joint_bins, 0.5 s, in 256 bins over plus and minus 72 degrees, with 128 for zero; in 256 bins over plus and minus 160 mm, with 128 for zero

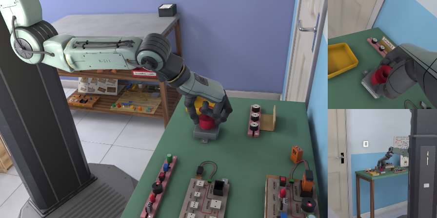R joints -23 -1 94 18 -60 -22, 489 260 52, -5 7 -100, 73 68 0, 36, tips 19 28 148, 31 83 150, 8 84 150, -14 51 67. Torso joints 680. Base. Camera 897 -296 529, -61 58 -53, 73 67 -10

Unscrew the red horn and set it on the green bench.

137 145 107 156 96 59 48 129 128 128 128 128 128 128 128 128 128 128 128 128 128 128 128
